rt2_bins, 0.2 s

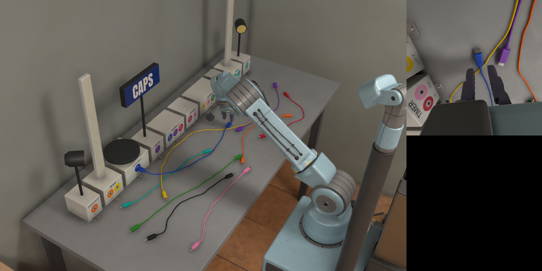R 614 -294 54, 2 -24 -97, -100 -8 -1, 23. Base. Camera -151 1123 1286, 40 -65 -64, -85 -53 1

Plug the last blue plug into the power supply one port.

0 127 126 127 127 128 125 175 128 128 128
